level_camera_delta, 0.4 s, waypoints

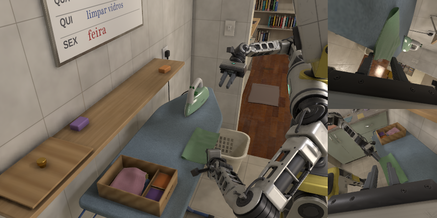R 261 513 1098, -49 51 -71, -82 0 57, 24. L 174 751 881, -7 47 88, -3 -88 47, 44. Base. Camera 1653, -1 50 87, 100 2 0

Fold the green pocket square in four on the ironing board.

R500500500500500500500 L500499499499499500495
